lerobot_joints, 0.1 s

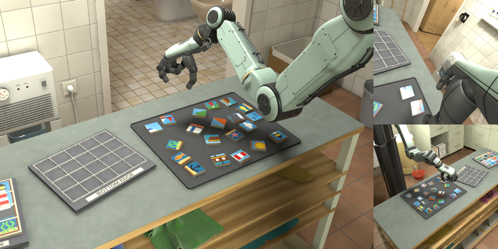R joints 33 28 86 27 -87 -37, 657 -241 168, -1 6 -100, 98 19 0, 41, tips 20 14 146, 20 95 141, 8 52 89, -14 49 80. Torso joints 742. Base. Camera -22 860 891, 41 -71 -57, -85 -52 4
{"j1.pos": 32.7, "j2.pos": 27.5, "j3.pos": 86.1, "j4.pos": 26.8, "j5.pos": -87.0, "j6.pos": -37.4, "grip.pos": 35, "thumb_x.pos": 19.9, "thumb_y.pos": 13.7, "thumb_z.pos": 145.7, "index_x.pos": 20.4, "index_y.pos": 94.7, "index_z.pos": 141.2, "middle_x.pos": 8.0, "middle_y.pos": 52.1, "middle_z.pos": 89.4, "ring_x.pos": -13.7, "ring_y.pos": 48.6, "ring_z.pos": 80.2, "t1.pos": 742.5, "forward.pos": 0.0, "left.pos": 0.0, "turn_left.pos": 0.0}

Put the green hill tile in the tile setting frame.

{"j1.pos": 36.3, "j2.pos": 28.3, "j3.pos": 78.2, "j4.pos": 30.3, "j5.pos": -84.4, "j6.pos": -45.7, "grip.pos": 27, "thumb_x.pos": 21.9, "thumb_y.pos": 22.7, "thumb_z.pos": 128.7, "index_x.pos": 21.4, "index_y.pos": 91.7, "index_z.pos": 133.2, "middle_x.pos": 7.7, "middle_y.pos": 52.0, "middle_z.pos": 89.1, "ring_x.pos": -13.8, "ring_y.pos": 48.6, "ring_z.pos": 80.2, "t1.pos": 742.4, "forward.pos": 0.0, "left.pos": 0.0, "turn_left.pos": 0.0}
